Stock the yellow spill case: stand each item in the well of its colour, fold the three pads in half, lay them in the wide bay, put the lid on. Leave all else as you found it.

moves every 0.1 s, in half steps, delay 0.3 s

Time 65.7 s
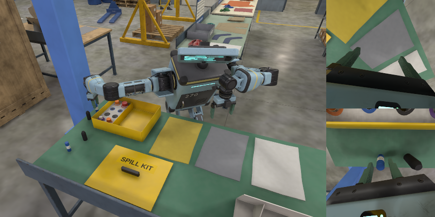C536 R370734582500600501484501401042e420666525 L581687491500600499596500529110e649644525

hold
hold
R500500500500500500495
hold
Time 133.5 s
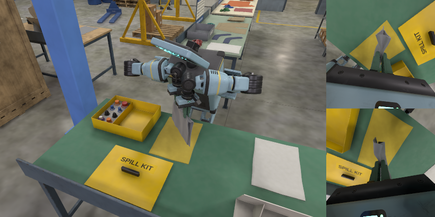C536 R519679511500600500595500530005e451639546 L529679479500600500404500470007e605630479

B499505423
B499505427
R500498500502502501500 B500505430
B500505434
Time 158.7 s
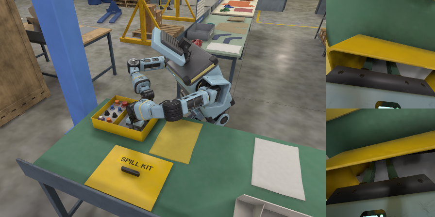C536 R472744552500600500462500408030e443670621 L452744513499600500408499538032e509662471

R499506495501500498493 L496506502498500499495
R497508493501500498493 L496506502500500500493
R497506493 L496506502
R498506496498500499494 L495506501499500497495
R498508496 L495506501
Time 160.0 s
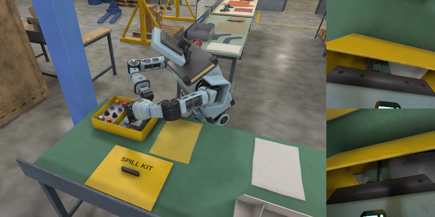C536 R471744550500600500462500407008e443671620 L449744514500600500408500539000e507663473

R500506500500500500497
hold
hold
L500498500
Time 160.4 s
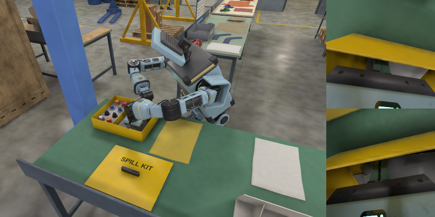C536 R471744550500600500462500407002e443671619 L449744514500600500408500538000e507663473

L499490502498500499540
L494488506500500500540
L489490510500500500540
L491496506500500500536
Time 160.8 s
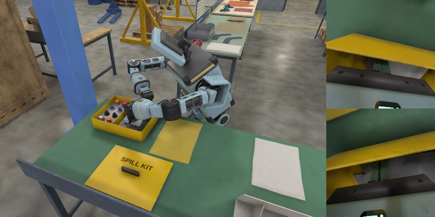C536 R471744550500600500462500407002e443671619 L449744514500600500408500539000e507663473

hold
L500506500
L500512500
L500516500
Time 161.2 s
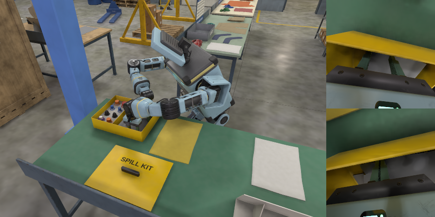C536 R471744550500600500462500407002e443671619 L448742516500600500408500539049e506662474

L498514499
L498510499
L500508500500500500496
L498508499
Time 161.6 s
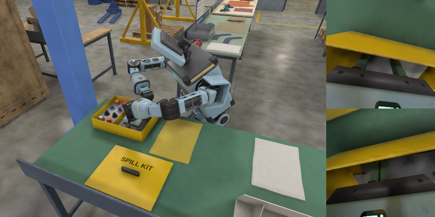C536 R471744550500600500462500407002e443671619 L448744516500600500408500539056e506663474

L498508499499500497495
L497508501
L497508501498500499496
L497508501
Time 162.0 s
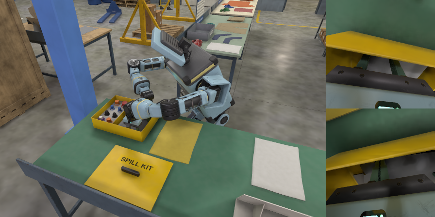C536 R471744550499600500462500407002e443671619 L447744516499600500408499539048e506663474

L497508501499500497497
hold
L497508501498500499495
L497508501
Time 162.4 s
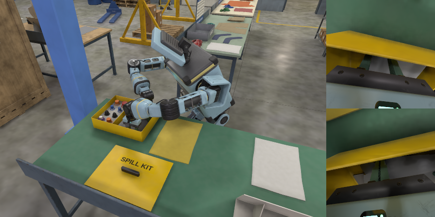C536 R471744550499600500462500407002e443671619 L446744516499600500408499538041e506664475

L497508501498500499497
L496508500
L497508501501500498496
L497508501
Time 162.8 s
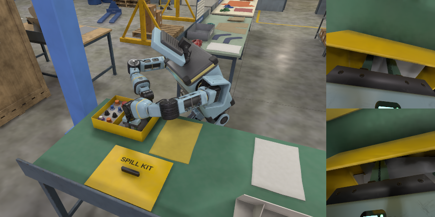C536 R471744550499600500462500407002e443671619 L446744517499600500408499538032e505664475

L498508499498500499496
L497508501
L497508501498500499495
L496508500
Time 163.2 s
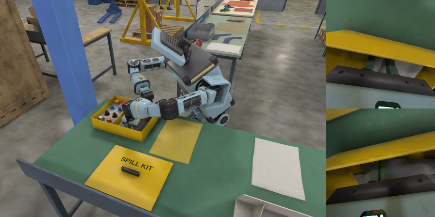C536 R471744550499600500462500407002e443671619 L445744517500600500408499538024e505664476

L497508501501502498496
L497508501
L497508501498500499495
L496508500
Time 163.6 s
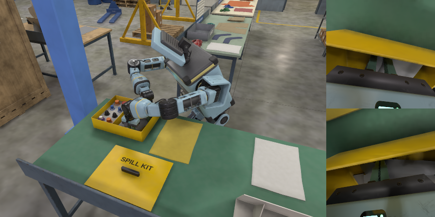C536 R471744550499600500462500407002e443671619 L444744517500600500408500538017e504664477

L496508500498500499494
L496508500
L496508500
hold
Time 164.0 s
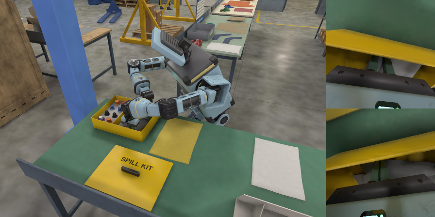C536 R471744550499600500462500407002e443671619 L444744518500600500408500539014e503664477

L498508499500500500495
hold
hold
R496500502 L498502499e498494503
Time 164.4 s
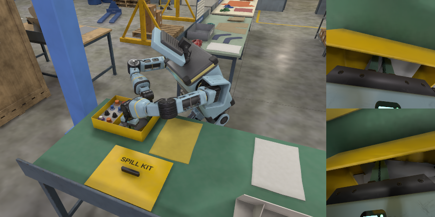C536 R471744550499600500462500407002e443671619 L443744518500600500408500539011e503664478

R493492503 L499496497e498490503
R491484504 L499490497
R491476504 L498484499
R491474504 L499480502500500500496
R491474504 L499478502
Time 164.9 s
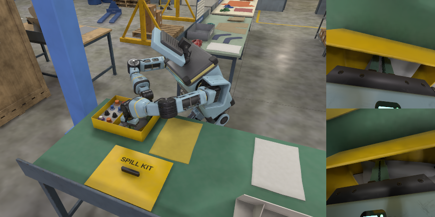C536 R471743550500600500462500407002e443671620 L443744518500600500408500539010e503663478

R488472504 L497476501
R485466505e499478509 L495474501
R484462504e499470513 L495470501500500500497
R482462506 L493466503
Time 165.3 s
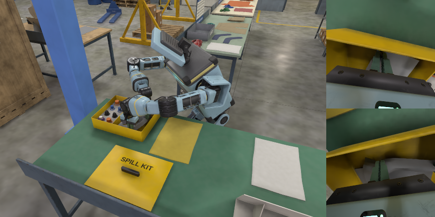C536 R469738551500600500462500407002e442668622 L443739518500600500408500539007e503661478

R482460506 L493466503
R482460506 L493466503
R482458506 L493466503
R482460506 L495468504
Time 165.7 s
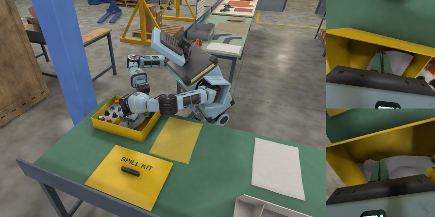C536 R465730552500600500462500407002e442662625 L442733518500600500408500539006e503658478

R485464505 L495474504
R486470503 L496478502
R489478503 L497484501
R495484501 L497490501
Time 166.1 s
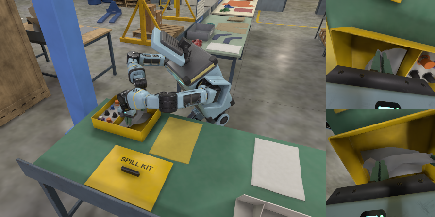C536 R461721553500600500462500407002e442658628 L440726519500600500408500539006e504655479

R497492501 L499494502
hold
L500500500
hold
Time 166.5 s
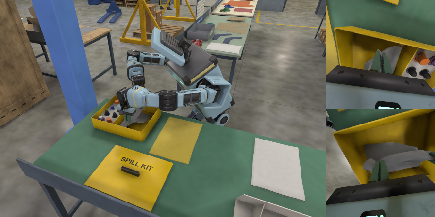C536 R459716554500600500462500407002e442656629 L439722519500600500408500539006e503653480

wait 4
R500492500 L500494500
R498484499 L503486499
R498476499 L503478499
R501470498 L504472500
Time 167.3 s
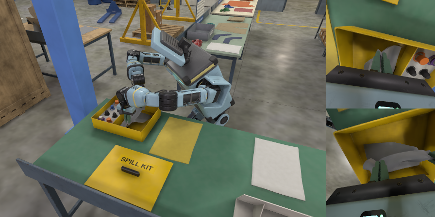C536 R459715554500600500462500407002e442656629 L439722520500600500408500539006e503653480

R499460497 L504464500
R499452497e507470500 L505458499
R499450497 L507454500
R502448497 L510452499
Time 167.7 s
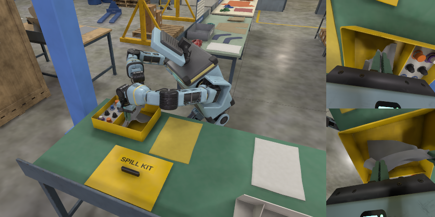C536 R459710554500600500462500407002e443654629 L440716520500600500408500539006e504651480

R502448497 L508454498
R503448495 L509454496
R505448496 L509452496
R508448495 L511452497
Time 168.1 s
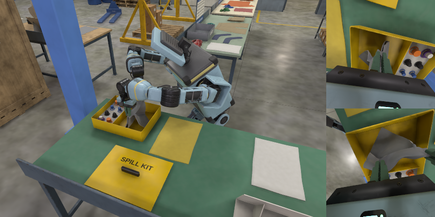C536 R459698553500600500462500407002e444648629 L442706519500600500408500539006e506646479

R508448495 L511452497
R509450496e513470494 L512452496e512472503
R510450495e515468495 L512454496
R511450493 L513454494
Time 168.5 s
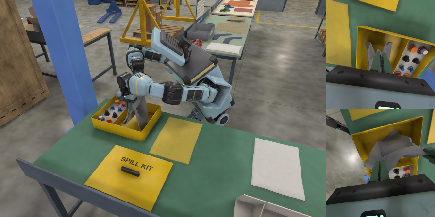C536 R460688552500600500462500407002e446643628 L444697519500600500408500539006e509642479

R513450494 L513454494
R513450494 L513454494
R512450496 L512452496
R512450496 L512454496498500499500
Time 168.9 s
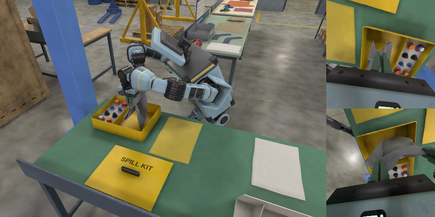C536 R462677551500600500462500407002e449637626 L446687518500600500408500539006e512636479

R513450494 L515454495
R513450494 L515454495
R513452494 L513456494
R510454495 L510460495
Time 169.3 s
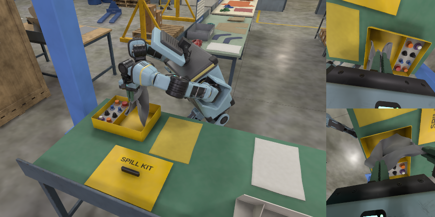C536 R466665550500600500462500407002e452632624 L450676517500600500408500539006e515632479

R508460495 L509466496
R509468496 L508472498
R508478498e514484497 L505480499
R504484498 L504484498
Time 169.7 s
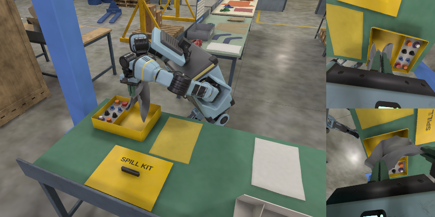C536 R468656549500600500462500407002e456627621 L452667516500600500408500539006e517628479

hold
hold
R500500500
hold
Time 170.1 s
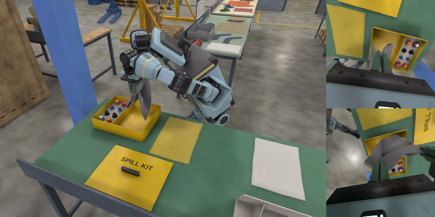C536 R469650548500600500462500407002e459624620 L454662515500600500408500539006e518627479

hold
hold
hold
hold
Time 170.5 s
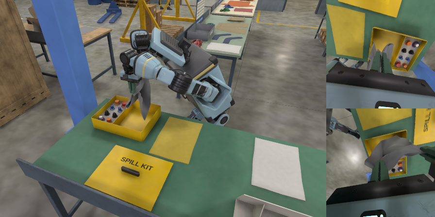C536 R469650548500600500462500407002e459623619 L454662515500600499408500539006e518626480

hold
hold
hold
hold
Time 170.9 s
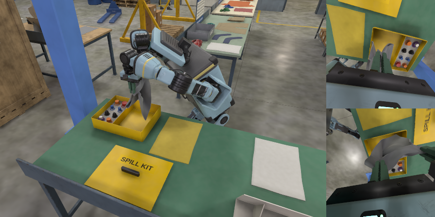C536 R470650548500600500462500407002e459623619 L454662515500600499408500539006e518626480

hold
hold
hold
hold
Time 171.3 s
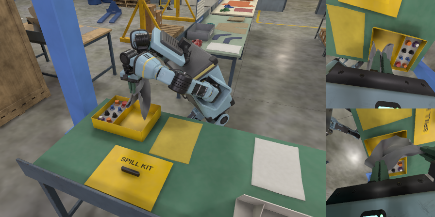C536 R469650548500600500462500407002e459623619 L454662515500600499408500539006e518626480

hold
hold
hold
hold
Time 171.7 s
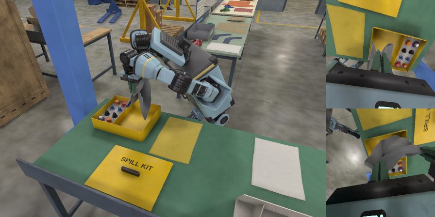C536 R469650548500600500462500407002e459623619 L454662515500600499408500539006e518626480

hold
hold
hold
hold
hold
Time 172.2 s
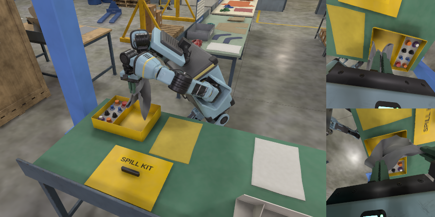C536 R469650548500600500462500407002e459623619 L454662515500600499408500539006e518626480

hold
hold
hold
hold
hold
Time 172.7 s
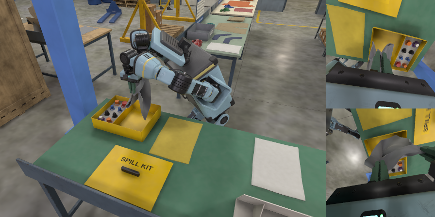C536 R469650548500600500462500407002e459623619 L454662515500600499408500539006e518626480

hold
hold
hold
L500500500500500500510
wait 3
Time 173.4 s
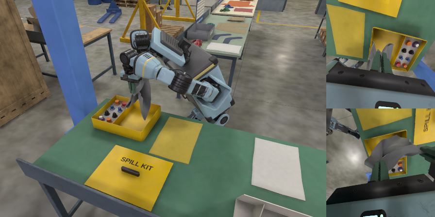C536 R469650548500600500462500407002e459623619 L454662515500600499408500539006e518626480

hold
hold
hold
hold
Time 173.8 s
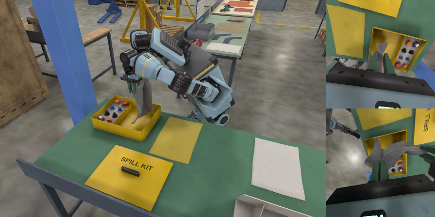C536 R470650548500600500462500407002e459623619 L454662515500600499408500539016e518626480

hold
hold
hold
hold
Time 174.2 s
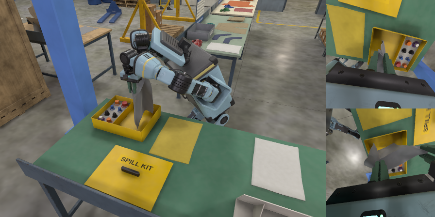C536 R469650548500600500462500407002e459623619 L454662515500600499408500539016e518626480

hold
hold
hold
hold
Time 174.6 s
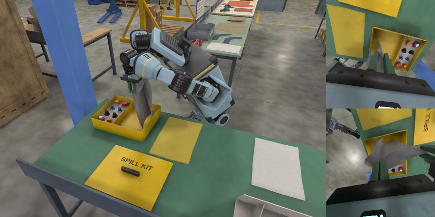C536 R469650548500600500462500407002e459623619 L454662515500600499408500539016e518626480

hold
hold
hold
hold
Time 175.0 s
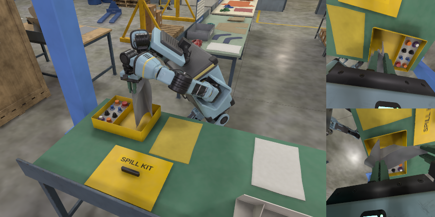C536 R469650548500600500462500407002e459623619 L454662515500600499408500539016e518626480

hold
hold
hold
hold
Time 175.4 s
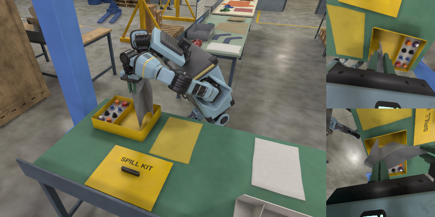C536 R469650548500600500462500407002e459623619 L454662515500600499408500539016e518626480

hold
hold
hold
hold
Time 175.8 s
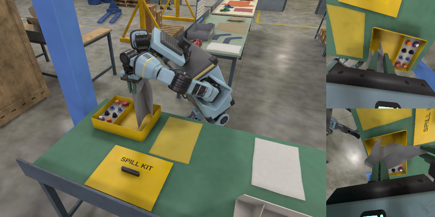C536 R469650548500600500462500407002e459623619 L454662515500600499408500539016e518626480

hold
hold
hold
hold
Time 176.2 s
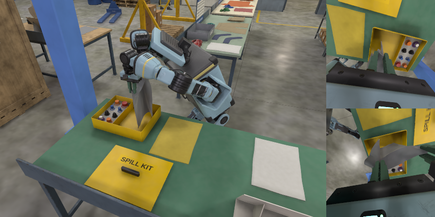C536 R469650548500600500462500407002e459623619 L454662515500600499408500539016e518626480

hold
hold
hold
hold
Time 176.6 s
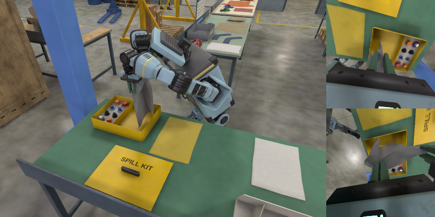C536 R469650548500600500462500407002e459623619 L454662515500600499408500539016e518626480

hold
hold
hold
hold
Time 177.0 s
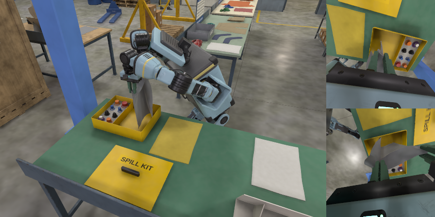C536 R469650548500600500462500407002e459623619 L454662515500600499408500539016e518626480

hold
hold
hold
hold
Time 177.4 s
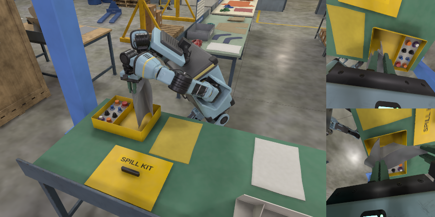C536 R469650548500600500462500407002e459623619 L454662515500600499408500539016e518626480

hold
hold
hold
hold
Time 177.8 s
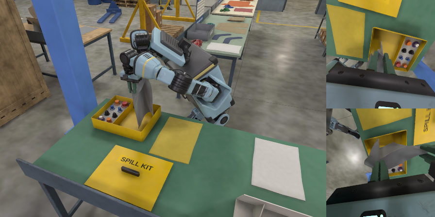C536 R469650548500600500462500407002e459623619 L454662515500600499408500539016e518626480

hold
hold
L500500500500500500509
L497500493
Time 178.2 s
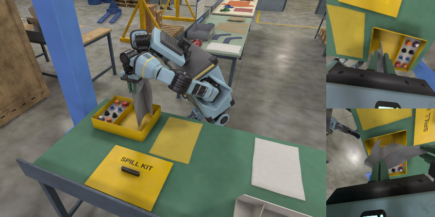C536 R469650548500600500462500407002e459623619 L454662515500600499408500539016e518626480

L494500487500500500521
L490500478
L487500471500500500522
L487500467
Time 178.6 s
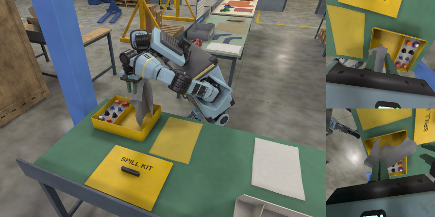C536 R470650548500600500462500407002e459623619 L453662514500600499408500539032e518626479

L487500467500500500512
L489500475
L492500483
L496500491
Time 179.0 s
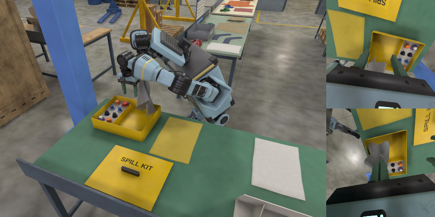C536 R469650548500600500462500407002e459623619 L451662508500600500408501539068e518628479

hold
L500500500
hold
hold
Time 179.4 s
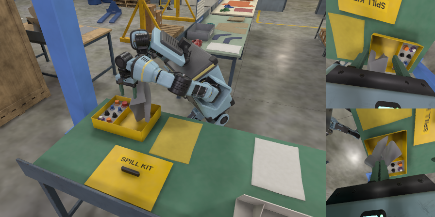C536 R469650548500600500462500407002e459623619 L449662505501600500408501539070e517629478

hold
hold
hold
hold
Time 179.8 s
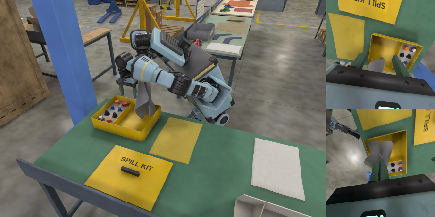C536 R469650548500600500462500407002e459623619 L449662505500600500408501539070e517629478

hold
hold
hold
hold
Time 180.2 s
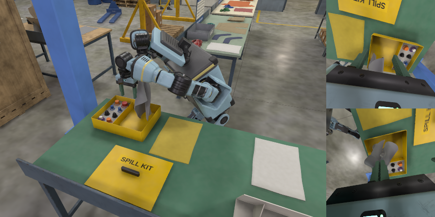C536 R469650548500600500462500407002e459623619 L449662505500600500408501539070e517629478

hold
hold
hold
hold
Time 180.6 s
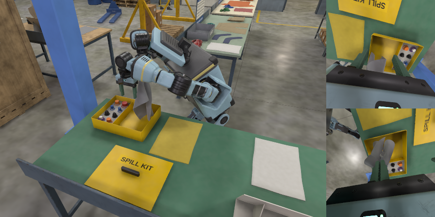C536 R470650548500600500462500407002e459623619 L449662505500600500408501539070e517629478

hold
hold
hold
hold
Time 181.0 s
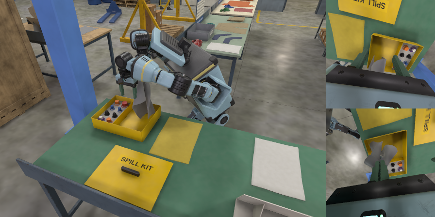C536 R469650548500600500462500407002e459623619 L449662505500600500408501539070e517629478

hold
hold
hold
hold
